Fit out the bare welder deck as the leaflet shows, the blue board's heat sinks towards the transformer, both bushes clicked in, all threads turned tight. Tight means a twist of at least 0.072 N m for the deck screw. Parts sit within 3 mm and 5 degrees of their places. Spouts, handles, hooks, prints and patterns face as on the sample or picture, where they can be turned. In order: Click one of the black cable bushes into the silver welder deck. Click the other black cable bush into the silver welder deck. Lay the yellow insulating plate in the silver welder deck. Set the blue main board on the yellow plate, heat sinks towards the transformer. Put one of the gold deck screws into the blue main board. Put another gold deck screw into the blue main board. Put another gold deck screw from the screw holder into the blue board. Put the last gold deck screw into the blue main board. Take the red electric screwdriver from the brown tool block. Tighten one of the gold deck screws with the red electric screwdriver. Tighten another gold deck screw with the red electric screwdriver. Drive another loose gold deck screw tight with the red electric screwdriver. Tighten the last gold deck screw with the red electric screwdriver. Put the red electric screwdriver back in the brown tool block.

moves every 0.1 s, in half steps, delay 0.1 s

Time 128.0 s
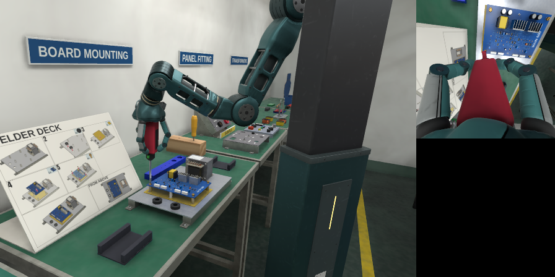C515 R457572467502600502567500426039t500469651i525514651m480512650e527538470

R504474499500496500500
R503474497500496500500
R514480492500496500500
R535490483500494500500
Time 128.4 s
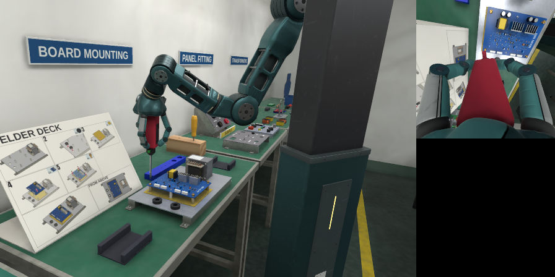C515 R457567467501600502570501428039t500469651i525514651m480512650e526538470

R561494474502492499500
R581496464502488499500
R592498458500486500500
R592500458500486500500
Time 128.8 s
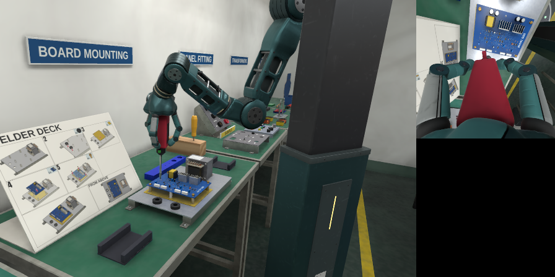C515 R468566462501600503574502433039t500469651i525514651m480512650e535541469

R588502459500488500500
R582504461500488500500
R566504470500490500500
R544504481499492498500
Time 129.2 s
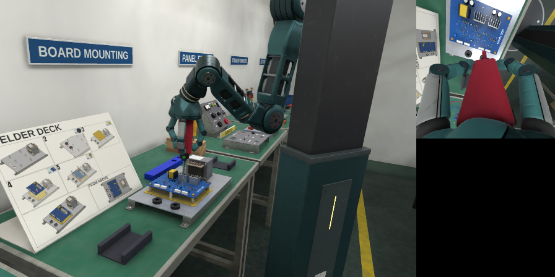C515 R487566453499600503580503440039t500469651i525514651m480512650e549544472

R522504489
hold
hold
hold
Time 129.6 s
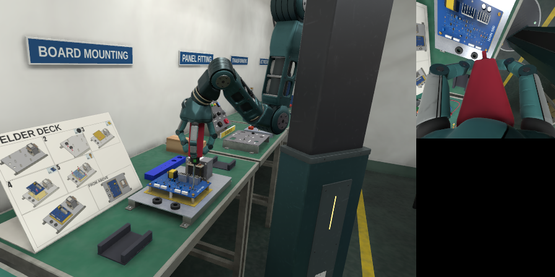C515 R493567450500600503582502443039t500469651i525514651m480512650e552544474

R502504499499500498500
R502512499501500496500
R502516499
R500516500500500500500
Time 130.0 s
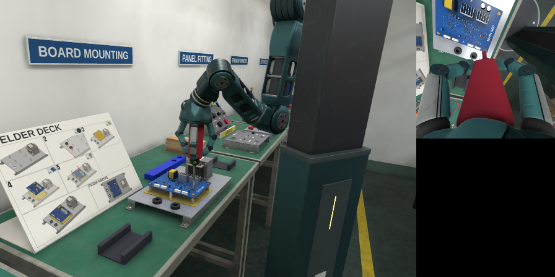C515 R493569450501600503582501443039t500469651i525514651m480512650e552544474

R500516500
R500514500
R502514501
R502516501
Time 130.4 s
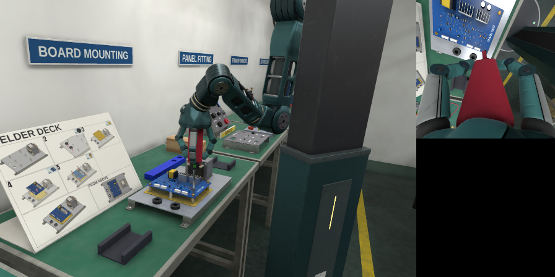C515 R493571450501600503582501443039t500469651i525515651m480512650e553544474

R500516500
hold
R501516502
R501516502
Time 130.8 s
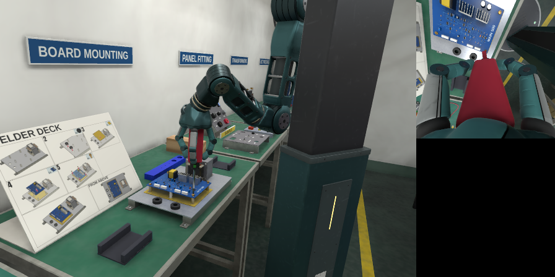C515 R493572450501600503582501443039t500469651i525515651m480512650e553544474

hold
hold
R501516502
hold
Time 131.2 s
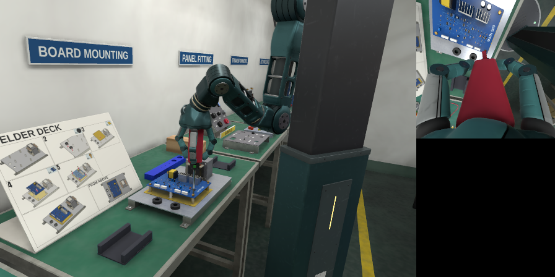C515 R493572450501600503582501443039t500469651i525515651m480512650e553544474

hold
hold
hold
R501516502
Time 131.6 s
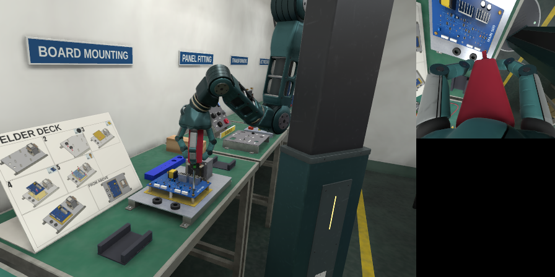C515 R493572450501600503582501443039t500469651i525515651m480512650e553544474

hold
hold
hold
hold
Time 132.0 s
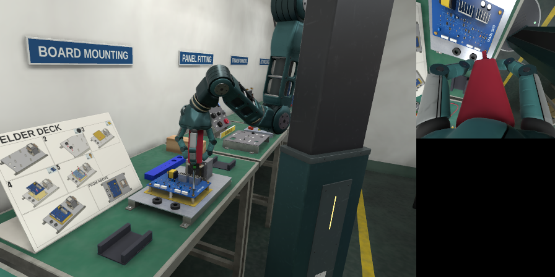C515 R493572450501600503582501443039t500469651i525515651m480512650e553544474

hold
hold
hold
hold
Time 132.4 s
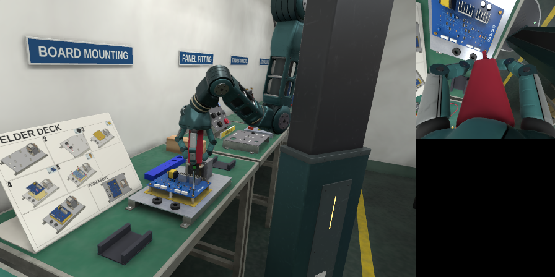C515 R493572450501600503582501443039t500469651i525515651m480512650e553544475

R501514502
hold
hold
hold
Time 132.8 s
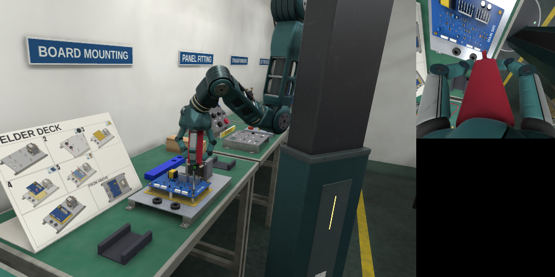C515 R493573450501600503582501443039t500469651i525515651m480512650e554544475

hold
hold
R502514501
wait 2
R501506502
R501498502501500498500
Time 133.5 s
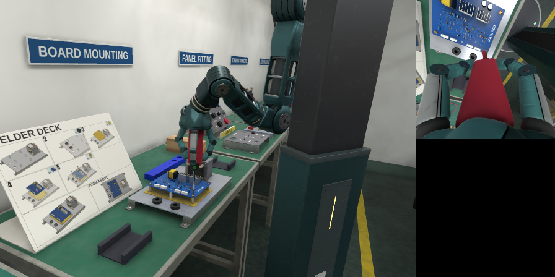C515 R493572450501600503583501444039t500469651i525514651m480512650e554545475

R501494502500498500500
R501488502500498500500
R502484501500498500500
R500478500500496500500
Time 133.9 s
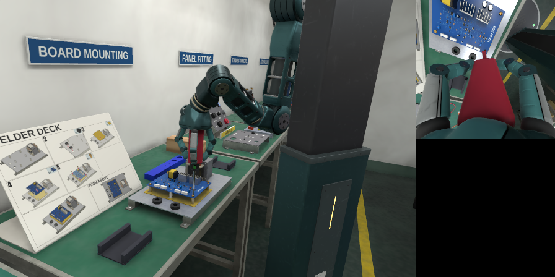C515 R493572450501600503584501447039t500469651i525515651m480511650e554545475

R502478499
R501476502500498500500
R506480515500504500500
R514488533500512500500
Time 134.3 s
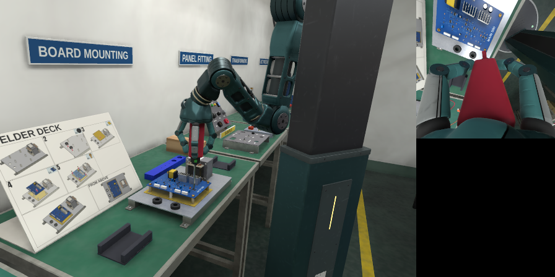C515 R494567451501600503586501448039t500469651i525515651m480511650e553544474

R527494557500522500500
R534496573501528502500
R538500580501530502500
R536502579502528499500
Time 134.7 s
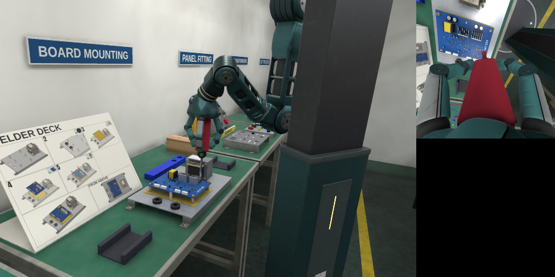C515 R499566463501600503576501435039t500469651i525515651m480511650e558545478

R526504561502524499500
R518506541502516499500
R508504519502508499500
R502500506
